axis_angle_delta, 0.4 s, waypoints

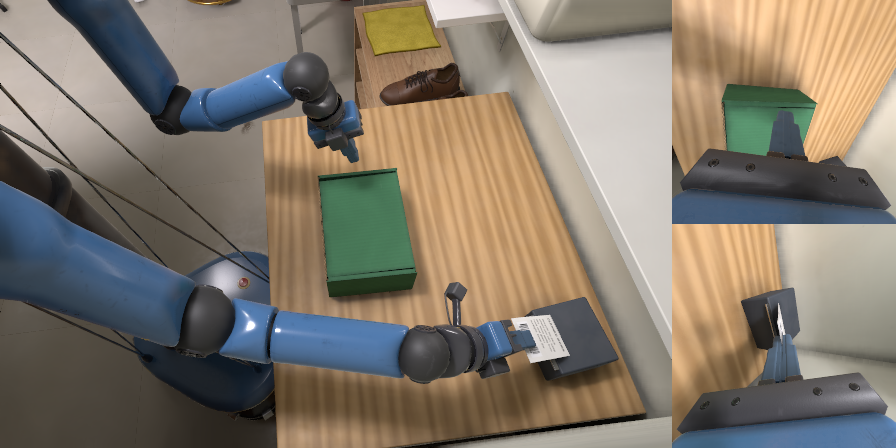R 751 -265 131, 85 16 -50, 49 9 87, 0. L 486 122 162, 33 1 -94, 94 4 33, 0. Base. Camera 460 -423 868, -2 48 -88, 100 -4 -4

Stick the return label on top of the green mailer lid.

right position: -9.1 1.9 3.1; rotation: 0.17 -0.46 -0.87 2.3; gripper: 0.0
left position: 1.6 2.7 0.1; rotation: 0.50 -0.85 0.18 0.5
base: 0.0 0.0 0.0
